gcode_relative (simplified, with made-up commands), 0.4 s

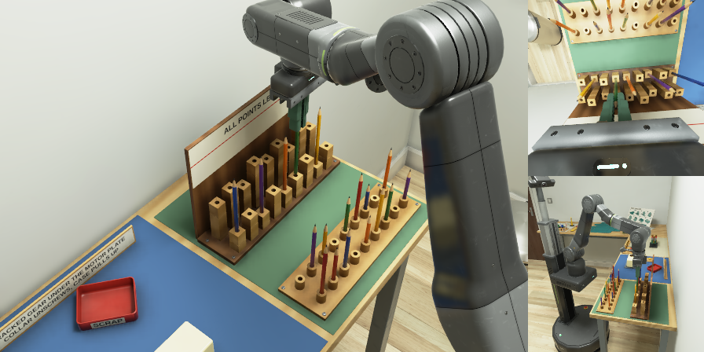R 622 -126 188, 0 1 -100, -23 97 1, 6. Base. Camera -34 456 890, 57 -44 -69, -61 -79 -1

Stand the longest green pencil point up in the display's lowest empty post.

G91 G1 X0.0 Y-0.1 Z-16.4 A0.0 B0.0 C0.0 S0.0
